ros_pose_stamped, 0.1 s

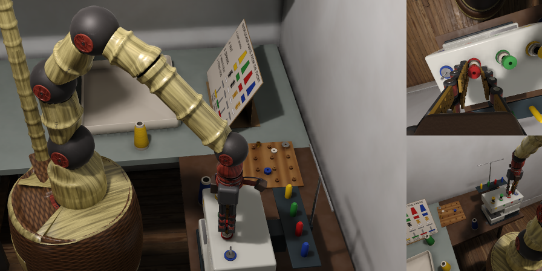R 342 -340 274, 0 1 -100, 56 83 1, 24. Base. Camera -168 -1185 1521, 33 65 -69, 89 -46 0
pose: {position: {x: 0.3422, y: -0.3399, z: 0.2744}, orientation: {x: -0.295, y: -0.956, z: -0.005, w: 0.001}}
gripper: {position: 0.0242}
base: {forward: 0.0000, left: 0.0000, turn_left: 0.000}

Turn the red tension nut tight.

pose: {position: {x: 0.3420, y: -0.3393, z: 0.2747}, orientation: {x: -0.307, y: -0.952, z: -0.005, w: 0.002}}
gripper: {position: 0.0215}
base: {forward: 0.0001, left: 0.0001, turn_left: 0.000}
